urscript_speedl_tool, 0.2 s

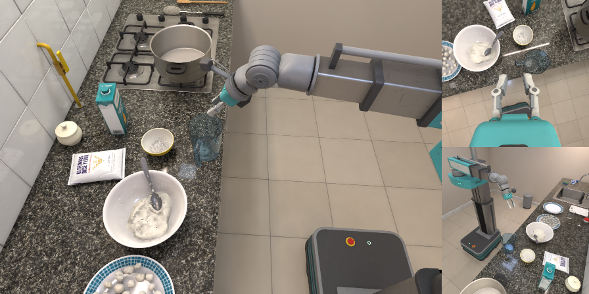R -13 571 534, -54 82 19, 28 -4 96, 27. Camera 940, 1 82 58, 100 -1 0

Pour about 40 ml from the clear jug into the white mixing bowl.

speedl(in_tool([-0.021, -0.002, 0.022, 0.00, 0.00, 0.00]), a=5)
rq_move(157)
